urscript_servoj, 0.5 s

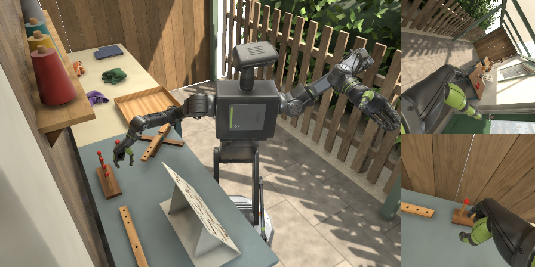R joints -48 25 72 129 42 -77 51, 165 -593 157, 28 5 -96, 27 -96 3, 28, tips 15 17 124, 15 76 125, 6 43 74, -10 40 66, -22 39 60. L joints 5 129 30 117 -112 63 1, 485 333 649, 97 -26 -2, -24 -91 32, 96, tips 15 12 123, 21 -106 124, 4 -106 125, -13 -107 122, -28 -104 102. Torso joints 455. Base. Camera 1226 -179 1151, -80 -3 -60, -1 100 -2
servoj([-0.8407, 0.4288, 1.2643, 2.2512, 0.7400, -1.3398, 0.8898]) # right
rq_move(181) # right
set_thumb([0.015, 0.017, 0.124]) # right
set_index([0.015, 0.076, 0.125]) # right
set_middle([0.006, 0.043, 0.074]) # right
set_ring([-0.010, 0.040, 0.066]) # right
set_little([-0.022, 0.039, 0.060]) # right
servoj([0.0792, 2.2499, 0.5214, 2.0495, -1.9572, 1.0969, 0.0088]) # left
rq_move(0) # left
set_thumb([0.015, 0.012, 0.123]) # left
set_index([0.021, -0.106, 0.124]) # left
set_middle([0.004, -0.106, 0.125]) # left
set_ring([-0.013, -0.107, 0.122]) # left
set_little([-0.028, -0.104, 0.102]) # left
set_torso([0.455])
set_base([0.000, 0.000, 0.0000])

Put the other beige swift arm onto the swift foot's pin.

servoj([-0.6727, 0.5671, 1.0380, 2.2206, 0.6248, -1.3703, 1.0340]) # right
rq_move(170) # right
set_thumb([0.015, 0.014, 0.124]) # right
set_index([0.015, 0.079, 0.125]) # right
set_little([-0.021, 0.039, 0.060]) # right
set_base([0.000, 0.000, 0.0002])
